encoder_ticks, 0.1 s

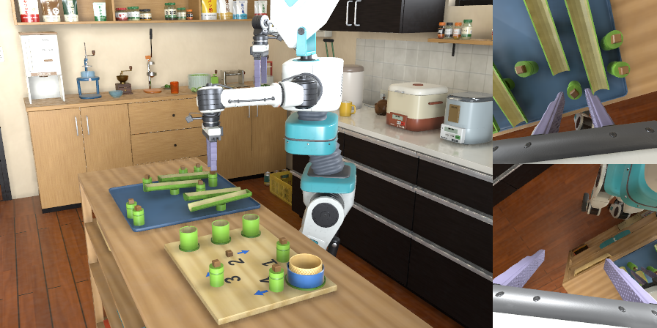R joints 145 63 -105 121 -51 106 -120, 299 -270 374, 0 0 -100, 0 100 0, 128. L joints 89 29 -101 104 -94 79 106, 425 91 88, 1 0 -100, 50 -87 0, 45. Torso joints 386. Base. Camera -137 1858 656, 22 -93 -29, -97 -23 -1
3695,2767,851,3425,1465,3259,686,128,3061,2373,904,3231,979,2951,3250,45,386,0,0,2048

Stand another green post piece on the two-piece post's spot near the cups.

3695,2768,851,3426,1465,3259,686,128,3018,2365,880,3212,935,2917,3249,45,386,0,0,2048
